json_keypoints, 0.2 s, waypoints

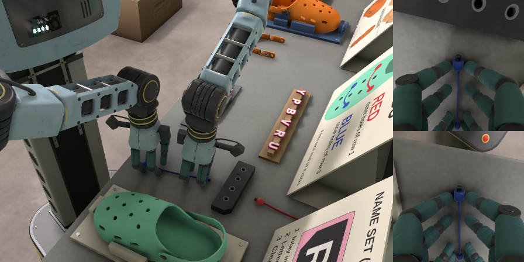R 329 45 17, 7 3 -100, -52 86 -1, 15, tips 19 -15 131, 19 16 131, -19 16 131, -19 -17 131. L 419 100 17, -7 -4 -100, 52 -85 0, 16, tips 19 15 131, 19 -17 131, -19 -17 131, -19 17 131. Base. Camera 853 -295 718, -53 48 -69, 67 74 0
{"right": {"points": [320.3, 41.5, 136.5, 337.9, 29.9, 17.0, 319.6, 60.3, 16.6], "thumb": [18.6, -15.3, 131.3], "index": [18.6, 16.4, 131.1], "middle": [-18.6, 16.4, 131.2], "ring": [-18.6, -17.0, 131.2]}, "left": {"points": [426.4, 104.1, 136.4, 427.9, 84.3, 16.7, 409.2, 115.1, 16.8], "thumb": [18.6, 15.3, 131.2], "index": [18.6, -16.9, 131.0], "middle": [-18.6, -16.9, 131.0], "ring": [-18.6, 16.5, 131.0]}, "base": [0.0, 0.0, 0.000]}

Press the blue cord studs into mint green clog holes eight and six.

{"right": {"points": [320.3, 41.3, 135.2, 334.1, 36.4, 15.7, 323.8, 53.6, 15.5], "thumb": [18.6, -9.8, 131.3], "index": [18.6, 11.5, 131.2], "middle": [-18.6, 11.4, 131.2], "ring": [-18.6, -12.0, 131.2]}, "left": {"points": [425.4, 104.1, 134.5, 422.5, 91.2, 14.8, 412.2, 108.2, 14.8], "thumb": [18.6, 10.3, 131.3], "index": [18.6, -11.9, 131.0], "middle": [-18.6, -11.9, 131.0], "ring": [-18.6, 11.5, 131.0]}, "base": [-0.1, 0.0, 0.000]}
